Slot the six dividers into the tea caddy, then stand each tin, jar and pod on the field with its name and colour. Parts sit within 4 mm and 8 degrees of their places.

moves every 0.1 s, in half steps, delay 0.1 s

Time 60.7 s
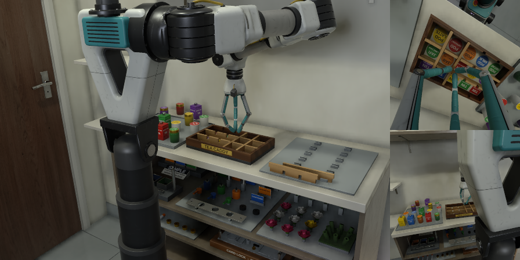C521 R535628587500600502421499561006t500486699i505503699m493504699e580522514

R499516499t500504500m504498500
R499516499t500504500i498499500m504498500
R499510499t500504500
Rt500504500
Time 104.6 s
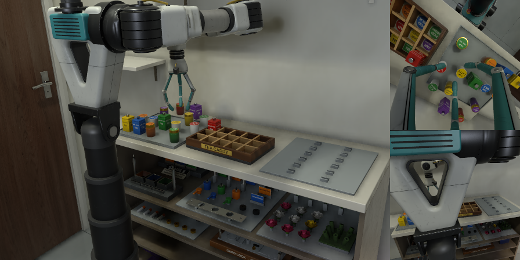C521 R476616631500600499415500552057t500465699i530517699m470517699e536523564

B512548500
B510540500
B508530500
B505519500
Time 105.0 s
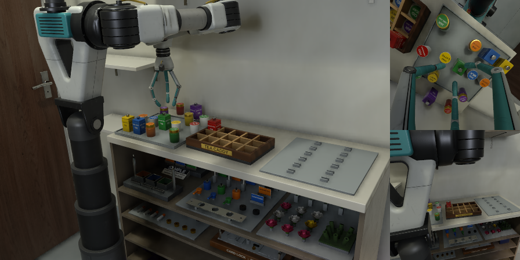C521 R463616645500600499415501552057t500465699i530517699m470517699e524523576

B502508500
hold
hold
hold
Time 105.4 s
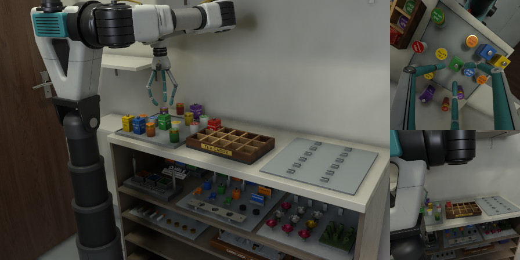C521 R463616645500600500415500552057t500465699i530517699m470517699e523523577

hold
hold
hold
hold
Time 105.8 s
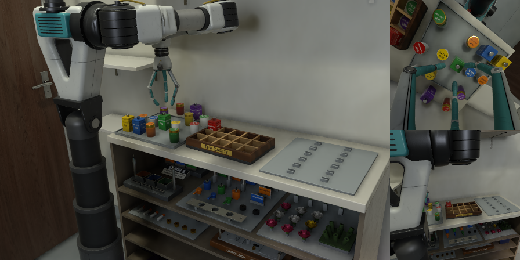C521 R463616645500600500415500552057t500465699i530517699m470517699e522523578

hold
hold
R499498499
hold
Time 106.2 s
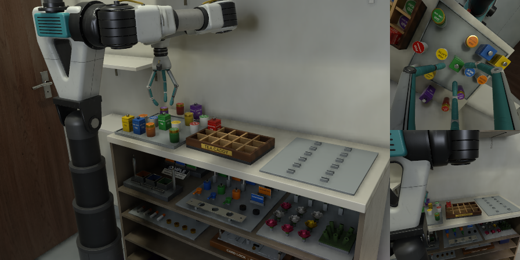C521 R463616646500600500415500552057t500465699i530517699m470517699e522523579

hold
R493504502
R489510503
R489518503
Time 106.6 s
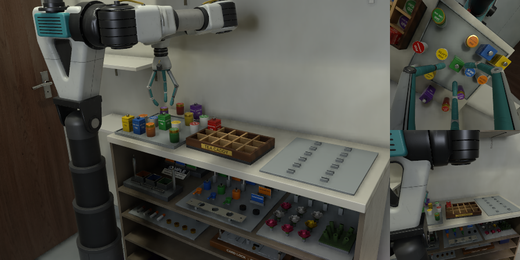C521 R463617646500600500415500552057t500465699i530517699m470517699e522524579

R492524503
R494524500
R497520500
R497514500
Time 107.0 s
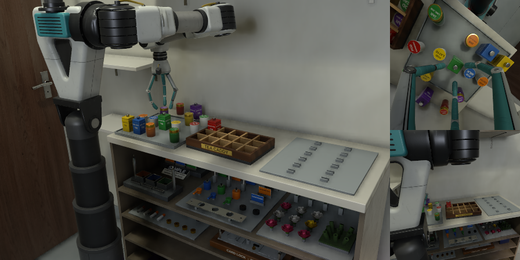C521 R462621646500600499415500552057t500465699i530517699m470517699e521527580

R497508500501500499500
hold
R497500497
hold
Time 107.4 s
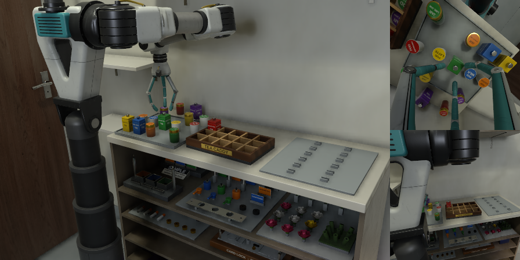C521 R462622646500600500415500552057t500465699i530517699m470517699e521527580

hold
hold
R497506497500506500500
R494516495500510500500
R494530495500510500500
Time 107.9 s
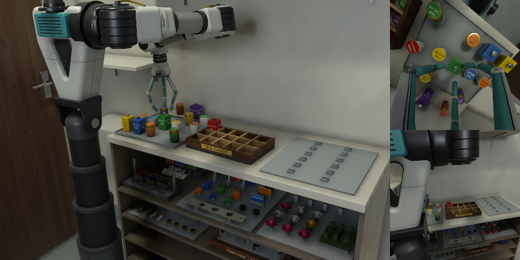C521 R462623646500600500416500554057t500465699i530517699m470517699e521528580

R496536496
R497534497
R497526500t500502500i498499500m502499500
R497516500t500508500i493496500m507496500
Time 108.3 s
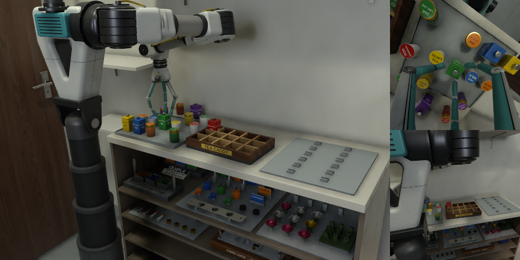C521 R461629645500600500418500557057t500465699i530517699m470517699e520532580

Rt500501500i498499500m502499500
Rt500505499i493496499m507496499
Rt500507498i490494497m510495497
Rm511494497
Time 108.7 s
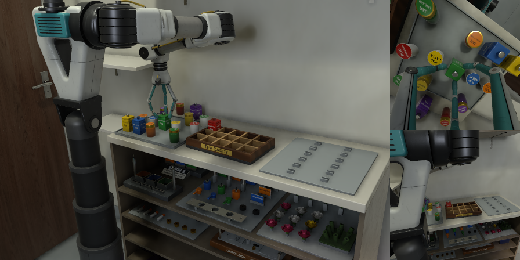C521 R461631646500600500418500557046t500471699i526514699m474514699e520533580

Rt500506499i489495497m511495497
hold
Ri489496498
R497486500t500504499
R497472500
R497450500m511496498e508470494
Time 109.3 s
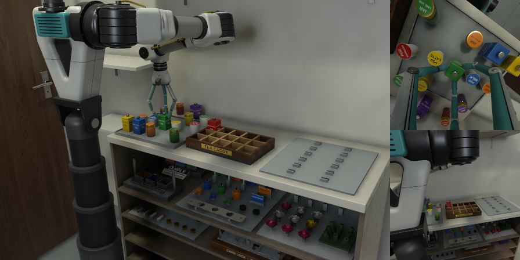C521 R461630646500600500418500557042t500474698i525513699m474513699e520532580

R500434497e511460491
R514428491e521458479
R534436480e532462464
R560448465e546470442
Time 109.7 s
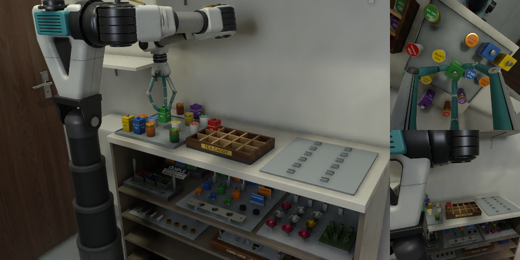C521 R463619645500600500418500557042t500474698i525513699m475513699e523525577

R584456454500502500500e555468426
R599466446
R604470443499504501500
R606472442
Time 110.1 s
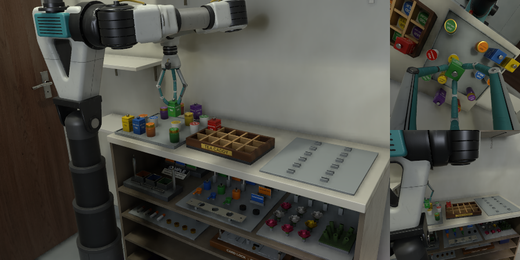C521 R478612637500600501418500558042t500474698i525513699m475513699e533520562

R607472443499504499500
R606474442499504499500e538484400
R604474443499504499500i488497497e533482400
R604474443499504499500
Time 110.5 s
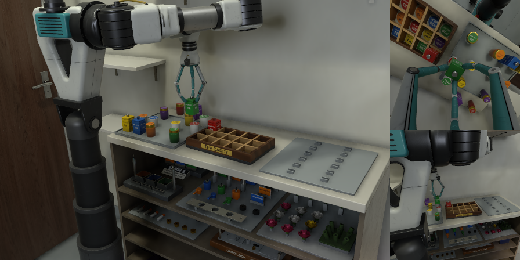C521 R498608626499600500420499560042t500474698i525513699m475513699e540518544

R606472444499504499500
R603476445
R598484448i489496497m512497497
R578500457
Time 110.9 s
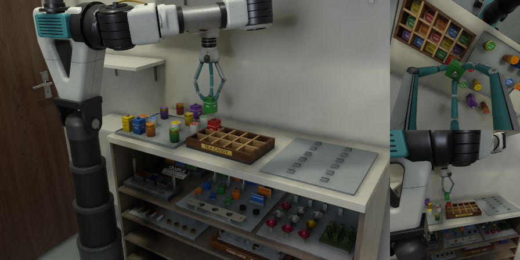C521 R517604616499600500421500561042t500474698i525514699m474513699e544517528

R558516468e505506456
R532524483
R511524494
R499518499
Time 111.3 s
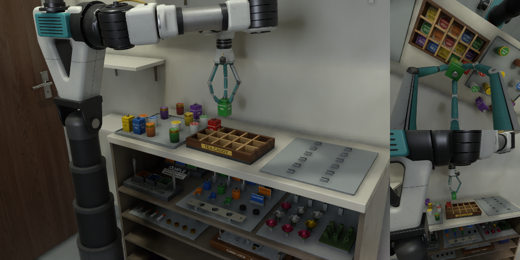C521 R527607611499600500421500561042t500474698i525513699m475514699e544518522

R496510499
R496504499501502499500
hold
hold
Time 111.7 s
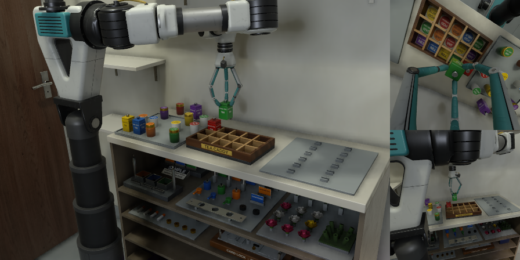C521 R527609611500600500421500562042t500474698i525513699m475514699e544519522

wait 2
Rm512497497
hold
R497496500
R496496502i488497497
Rm512496497
hold
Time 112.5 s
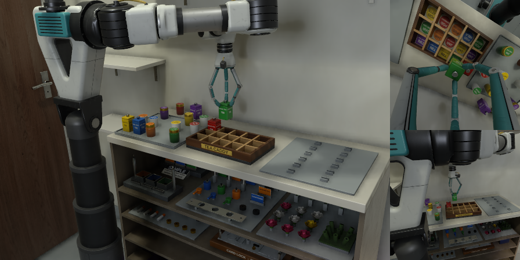C521 R527609611500600500421500562042t500474698i525514699m475514699e544519523

hold
R496510499500498500500
R494526497
R494550497m512497497
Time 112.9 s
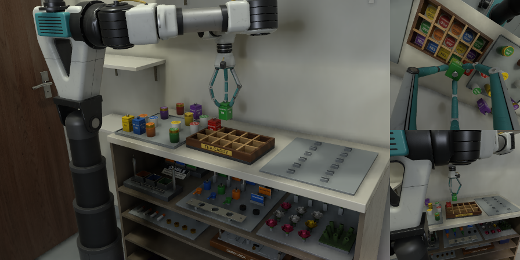C521 R527611611500600500421500561042t500474698i525514699m475514699e544520523

R496568499
R497570500
R497564500e499524507
R496552499t500503500e499516507
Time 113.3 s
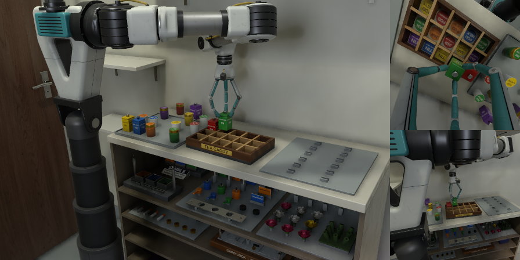C521 R527623611500600500421500561042t500474698i525513699m475514699e544525525

R497542497
R496536499i488499498
R496526499
hold
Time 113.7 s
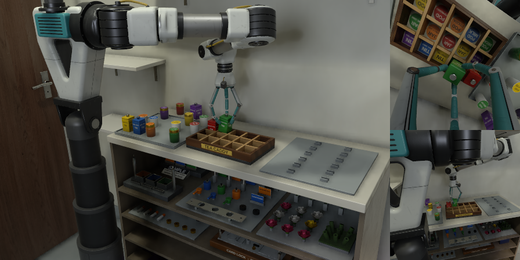C521 R528629611500600500421500561042t500473699i525512698m475512698e544527526

hold
hold
R493496502
R492484500
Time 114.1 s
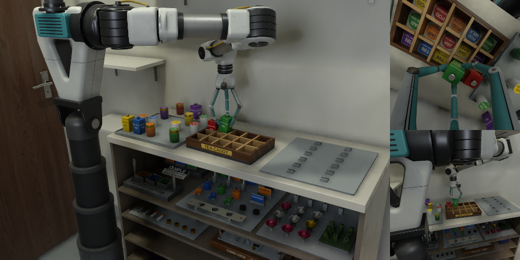C521 R528629611500600500421500561042t500473699i525512698m475512698e544527526

R492470500
R494458500m512499498
R497458500
R499466499
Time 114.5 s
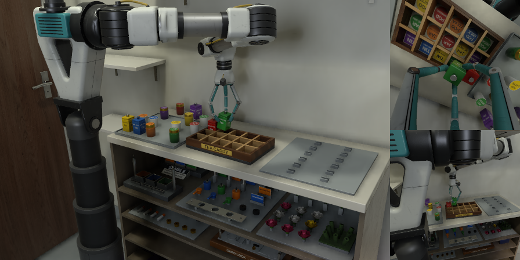C521 R527623611500600500421500561042t500475699i525514699m475514699e544525525

R499478499
R499486499
hold
R496494499
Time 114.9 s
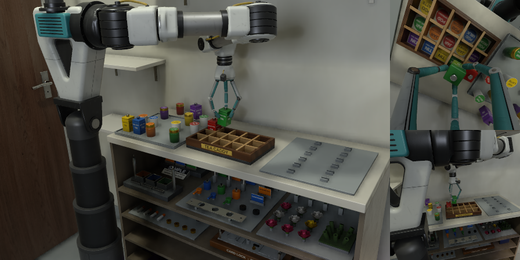C521 R527621611500600500421500561042t500475699i525514699m475514699e544524524

hold
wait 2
R497486500t500502499
R497472500
R499460501
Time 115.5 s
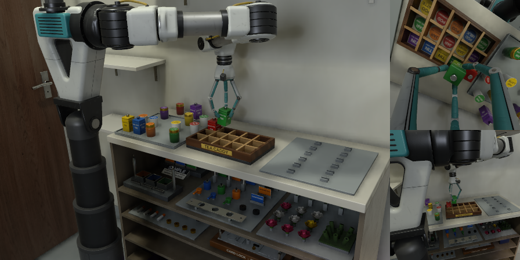C521 R527620611500600500421500561042t500475698i525514699m475514699e544523524

R499460504
R510470519499500499500
R519482539497500495500
R533490562494500489500e491490567
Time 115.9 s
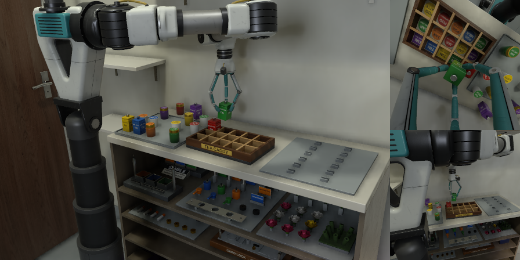C521 R528614613500600500421500561042t500475698i525514699m475514699e544521526

R541496577492500485500t500501500e485488589
R541498580492500485500
R537504570494500486500
R525522547i487498498
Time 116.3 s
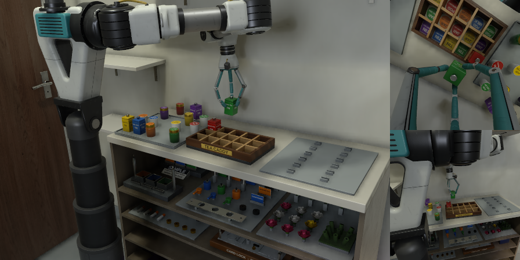C521 R536614626508600495421509561042t500475698i525514699m475514699e541520542

R513542525
R503560508i487498497
R500566500m512498498
R499568499
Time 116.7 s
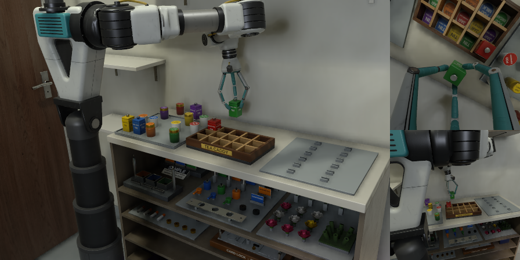C521 R539622630510599493422512561042t500475698i525514699m475514699e539525547

R497564500e495530509
R497550500m513498497e495522512
R497536500
R496520499
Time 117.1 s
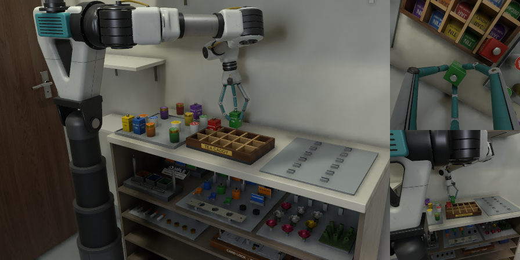C521 R540633631511599494422512561042t500475698i525514699m474514699e539529549

R496510499
hold
hold
hold
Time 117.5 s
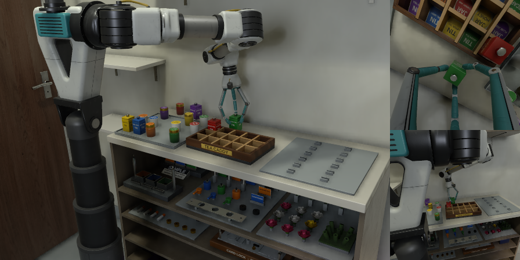C521 R539635630511599494422512561042t500475698i525514699m475514699e539530549

R497498500
R499502499
R497506497
R497506497
R499506499
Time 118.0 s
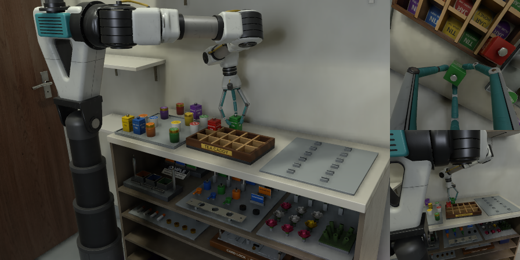C521 R539637630511599494422512561042t500475698i525514699m475514699e538531549

R497506500
R497506500
R496504499
R497504497
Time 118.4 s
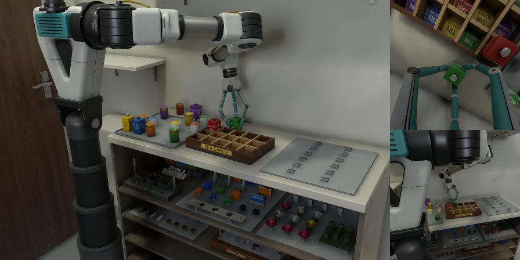C521 R540638630511599494422512561042t500475698i525514699m475514699e538532549

R497506497
R497508497
R497496500
hold
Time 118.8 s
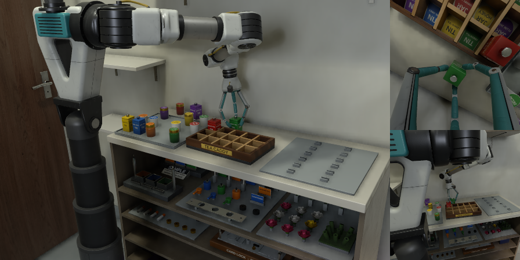C521 R540638630511599494422512561042t500475698i524514699m474514699e538532549

Ri488498498
hold
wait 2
R496498499t500501500i491499499m509499499
Rt500501500i497500500m503500500
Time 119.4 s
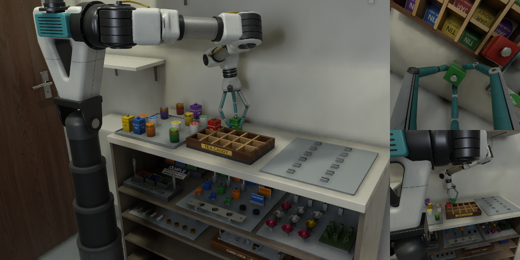C521 R540638631511599494422512561042t500475698i525514699m474514699e538532549

Rt500499500i501500500m499500500
Rt500498500i501501500m499501500
Rt500497500i502501500m499501500
Rt500497500i502502500m499502500
Rt500494500i504503500m497503500
Rt500494501i503502500
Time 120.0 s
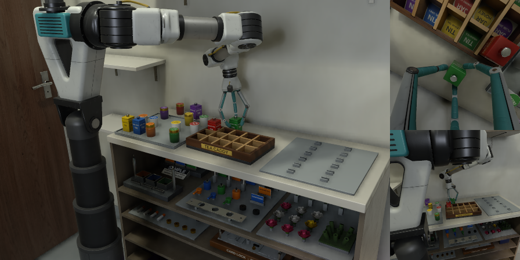C521 R539638630511599494422512561049t500471699i528516699m472516699e538532549

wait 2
Rt500499500
hold
R497494500
R496484499
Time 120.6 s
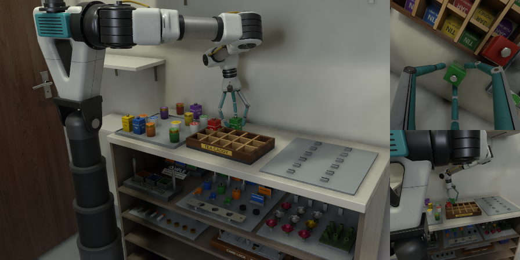C521 R539638631511599494422512561057t500465699i530517699m470518699e538532549

R494472500
R494462500
R494454500500500503500
R499450499505498510500
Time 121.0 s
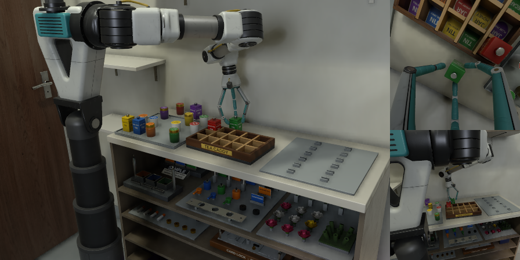C521 R539633631510599494421512561057t500465699i530517699m470518699e539529548

R501452496508498515500
R503460494508500515500
R501470496508500512500
R500480497
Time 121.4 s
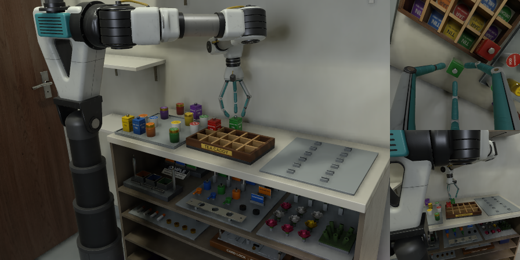C521 R539626630502600499420502561057t500465699i530517699m470518699e541527543

R499488499
hold
R497496500
hold
hold
